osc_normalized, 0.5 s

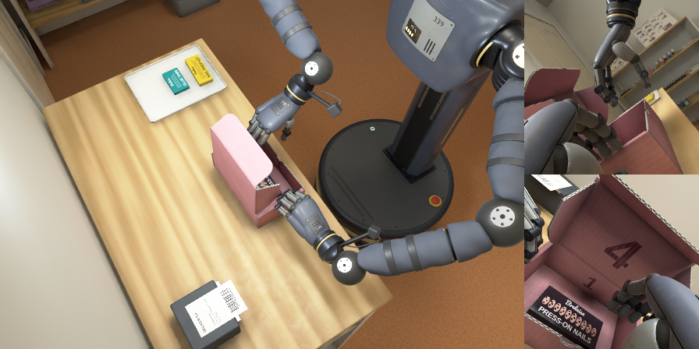R 527 -22 895, 14 0 -99, 99 4 14, 61, tips 15 9 124, 21 85 125, 4 86 125, -13 86 121, -28 87 110. L 561 134 852, 5 -69 -73, -4 73 -69, 21, tips 15 -29 124, 21 -65 125, 4 -65 126, -12 -65 122, -27 -67 110. Base. Camera 865 504 1891, -24 -41 -88, -85 52 -1

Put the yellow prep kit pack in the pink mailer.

[-0.145, -0.793, 0.027, 0.004, 0.038, -0.033, -0.25, 0.001, -0.007, 0.000, 0.000, 0.000, 0.000, 0.000, 0.000, 0.000, 0.000, 0.000, 0.000, 0.000, 0.000, 0.000, 0.000, 0.000, 0.000, 0.000, 0.000, 0.000, 0.89, 0.000, 0.000, 0.000, 0.000, 0.000, 0.000, -0.004, -0.007, 0.001, 0.000, 0.000, 0.000, 0.000, 0.000, 0.000, 0.000, 0.000, 0.000]
